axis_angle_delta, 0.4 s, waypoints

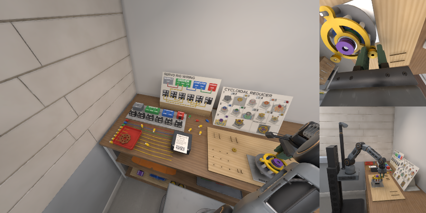R 461 -326 131, 0 0 -100, 100 -6 0, 23. Base. Head 18 42. Camera 20 192 697, 71 23 -67, 31 -95 0

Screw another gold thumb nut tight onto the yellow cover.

position: -0.1 0.0 -0.2; rotation: 0.00 0.00 -1.00 24.5; gripper: 1.9
base: 0.0 0.0 0.0
